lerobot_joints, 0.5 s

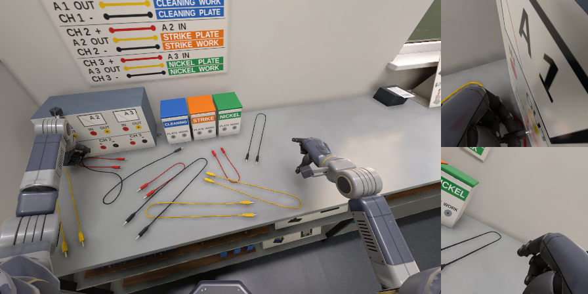R joints 85 36 -79 112 35 -48 12, 534 -277 108, 47 15 -87, 88 0 48, 72, tips 15 -12 123, 16 105 124, 6 44 74, -10 40 66, -21 39 60. L joints 49 60 -40 50 18 -78 98, 601 564 37, 50 -20 -84, 24 -90 36, 0, tips 16 -37 106, 18 -57 109, 7 -45 63, -10 -43 56, -22 -41 51. Torso joints 501. Base. Head 0 46. Camera 111 -1 584, 70 0 -72, 0 -100 0
{"right_j1.pos": 84.7, "right_j2.pos": 35.6, "right_j3.pos": -79.4, "right_j4.pos": 112.3, "right_j5.pos": 34.9, "right_j6.pos": -47.9, "right_j7.pos": 12.2, "right_grip.pos": 75, "right_thumb_x.pos": 15.1, "right_thumb_y.pos": -12.3, "right_thumb_z.pos": 123.0, "right_index_x.pos": 15.6, "right_index_y.pos": 105.5, "right_index_z.pos": 123.8, "right_middle_x.pos": 6.1, "right_middle_y.pos": 43.6, "right_middle_z.pos": 74.2, "right_ring_x.pos": -9.9, "right_ring_y.pos": 40.5, "right_ring_z.pos": 66.1, "right_little_x.pos": -21.1, "right_little_y.pos": 38.9, "right_little_z.pos": 60.1, "left_j1.pos": 49.4, "left_j2.pos": 59.7, "left_j3.pos": -39.9, "left_j4.pos": 49.5, "left_j5.pos": 17.9, "left_j6.pos": -78.2, "left_j7.pos": 98.3, "left_grip.pos": 0, "left_thumb_x.pos": 16.2, "left_thumb_y.pos": -36.7, "left_thumb_z.pos": 105.8, "left_index_x.pos": 18.4, "left_index_y.pos": -56.6, "left_index_z.pos": 108.7, "left_middle_x.pos": 6.6, "left_middle_y.pos": -44.9, "left_middle_z.pos": 62.7, "left_ring_x.pos": -9.7, "left_ring_y.pos": -42.9, "left_ring_z.pos": 56.5, "left_little_x.pos": -21.9, "left_little_y.pos": -41.4, "left_little_z.pos": 51.3, "t1.pos": 501.4, "forward.pos": 0.0, "left.pos": 0.0, "turn_left.pos": 0.0, "pan.pos": 0.0, "tilt.pos": 45.8}

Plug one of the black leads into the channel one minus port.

{"right_j1.pos": 84.3, "right_j2.pos": 35.7, "right_j3.pos": -79.3, "right_j4.pos": 112.1, "right_j5.pos": 34.8, "right_j6.pos": -48.0, "right_j7.pos": 12.3, "right_grip.pos": 74, "right_thumb_x.pos": 14.9, "right_thumb_y.pos": -12.0, "right_thumb_z.pos": 123.1, "right_index_x.pos": 15.8, "right_index_y.pos": 105.6, "right_index_z.pos": 124.2, "right_middle_x.pos": 6.2, "right_middle_y.pos": 43.5, "right_middle_z.pos": 74.7, "right_ring_x.pos": -9.5, "right_ring_y.pos": 40.5, "right_ring_z.pos": 66.7, "right_little_x.pos": -20.8, "right_little_y.pos": 38.9, "right_little_z.pos": 60.0, "left_j1.pos": 48.0, "left_j2.pos": 61.2, "left_j3.pos": -39.6, "left_j4.pos": 46.3, "left_j5.pos": 18.1, "left_j6.pos": -76.6, "left_j7.pos": 98.2, "left_grip.pos": 0, "left_thumb_x.pos": 21.4, "left_thumb_y.pos": -58.0, "left_thumb_z.pos": 91.8, "left_index_x.pos": 23.5, "left_index_y.pos": -35.5, "left_index_z.pos": 92.0, "left_middle_x.pos": 6.6, "left_middle_y.pos": -44.8, "left_middle_z.pos": 62.7, "left_ring_x.pos": -9.8, "left_ring_y.pos": -43.0, "left_ring_z.pos": 56.3, "left_little_x.pos": -21.5, "left_little_y.pos": -41.4, "left_little_z.pos": 51.5, "t1.pos": 501.3, "forward.pos": 0.1, "left.pos": 0.0, "turn_left.pos": 0.0, "pan.pos": -0.1, "tilt.pos": 45.9}
